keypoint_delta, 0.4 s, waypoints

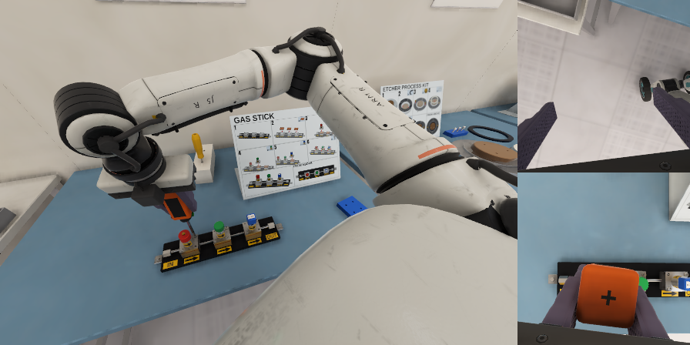R -182 328 252, -4 95 29, 99 0 15, 42. L -547 156 -220, 0 100 0, 75 0 66, 128. Base. Head -41 41. Camera 1366, 0 66 75, 100 0 0

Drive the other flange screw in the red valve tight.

R500510501510501502490501499 L499500501500501500500501500 B500500500 E500500
